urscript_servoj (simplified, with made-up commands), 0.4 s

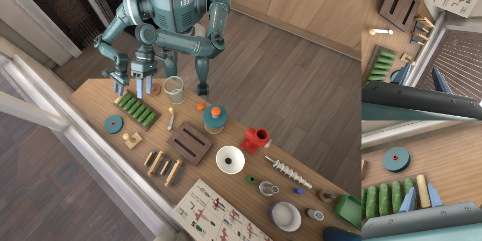R joints 25 57 -29 129 -154 103 75, 440 -354 73, 50 -39 -78, -59 -81 3, 32. L joints 90 -4 -53 72 -138 96 133, 593 -73 334, 66 -18 -73, 70 -18 69, 54. Torso joints 408. Base. Camera 906 170 885, -33 -15 -93, -7 99 -14
right: servoj([0.4326, 0.9927, -0.5077, 2.2530, -2.6956, 1.8015, 1.3085])
right: rq_move(181)
left: servoj([1.5726, -0.0639, -0.9170, 1.2568, -2.4103, 1.6782, 2.3283])
left: rq_move(130)
set_torso([0.408])
set_base([0.000, 0.000, 0.0000])

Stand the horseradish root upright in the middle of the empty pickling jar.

right: servoj([0.4910, 1.0464, -0.6491, 2.1456, -2.6969, 1.6739, 1.3868])
left: servoj([1.5740, -0.0647, -0.9165, 1.2555, -2.4097, 1.6786, 2.3275])
set_base([0.000, 0.000, -0.0002])
